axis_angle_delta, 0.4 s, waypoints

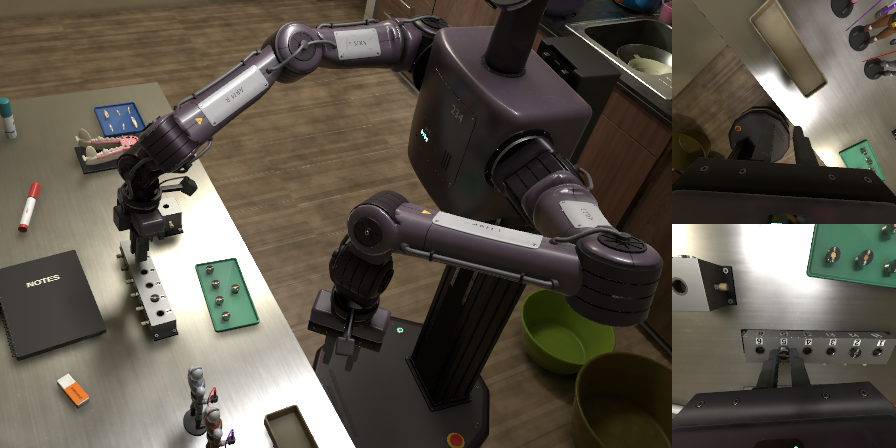R 671 -74 52, 8 2 -100, -24 97 0, 15. L 413 303 144, 0 0 -100, 82 -57 0, 25. Camera 746 836 1002, -34 -65 -68, -93 33 15

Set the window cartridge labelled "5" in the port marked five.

right position: -0.1 0.0 -0.3; gripper: 0.0
left position: 0.0 0.0 0.0
